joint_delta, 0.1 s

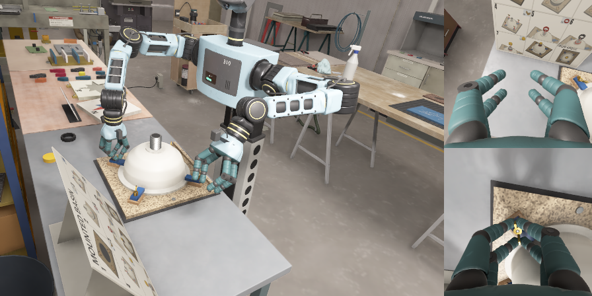R joints 99 18 -123 76 -74 64 56, 536 -100 58, 1 -1 -100, -100 8 -1, 0, tips 18 -11 131, 19 4 131, -19 10 131, -19 -5 130. L joints -36 103 36 111 -102 52 -55, 555 384 231, 61 -1 -79, -1 -100 0, 38, tips 18 27 131, 19 -27 131, -19 -27 131, -19 27 130. Torso joints 772. Base. Camera 1048 807 712, -68 -54 -50, -67 73 13

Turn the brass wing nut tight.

R504502500503501503507504t500496500i500504500m500504500r500496500 L500501500500500500500499t500500500i500500500m500500500r500500500 B500500500
